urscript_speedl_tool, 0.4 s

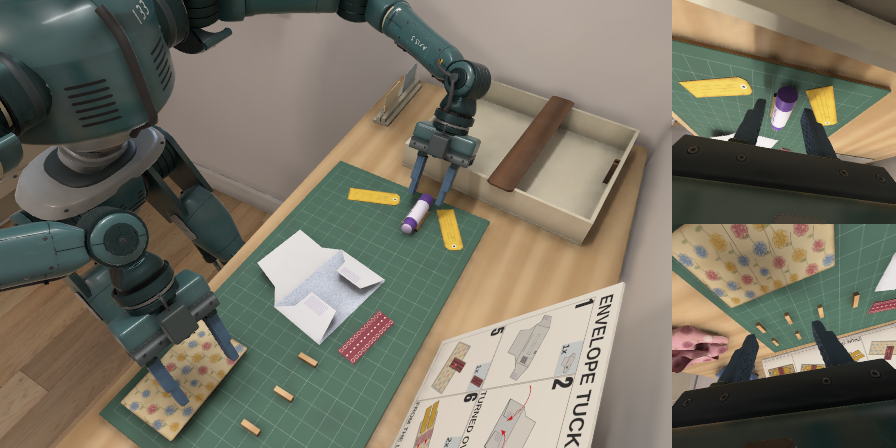R -163 572 270, 37 87 -33, 67 0 74, 68. L 171 618 643, -25 88 -39, 84 0 -54, 45. Base. Camera 665, 0 74 67, 100 0 0

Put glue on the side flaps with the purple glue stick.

speedl(in_tool([0.000, 0.000, 0.000, 0.00, 0.00, 0.00]), a=5) # right
rq_move(97) # right
speedl(in_tool([0.023, -0.001, 0.039, -0.01, 0.00, -0.02]), a=5) # left
rq_move(151) # left
set_base([0.000, 0.000, 0.000])
